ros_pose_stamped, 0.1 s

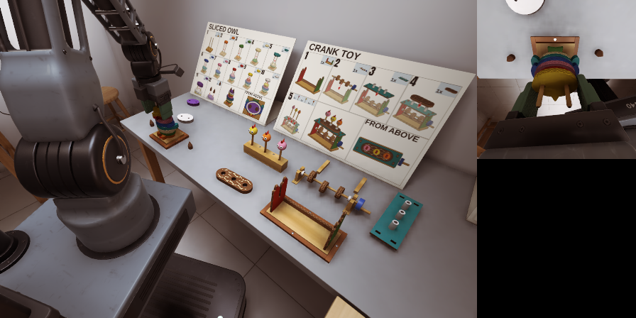R 416 119 862, 0 0 -100, -27 -96 0, 65. Base. Camera -122 -317 1227, 71 23 -67, 29 -96 -2
pose: {position: {x: 0.4162, y: 0.1186, z: 0.8622}, orientation: {x: -0.991, y: 0.135, z: -0.002, w: 0.000}}
gripper: {position: 0.0647}
base: {forward: 0.0000, left: 0.0000, turn_left: 0.000}

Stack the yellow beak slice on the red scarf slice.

pose: {position: {x: 0.4162, y: 0.1188, z: 0.8624}, orientation: {x: -0.991, y: 0.135, z: -0.002, w: 0.000}}
gripper: {position: 0.0777}
base: {forward: 0.0001, left: 0.0000, turn_left: 0.000}
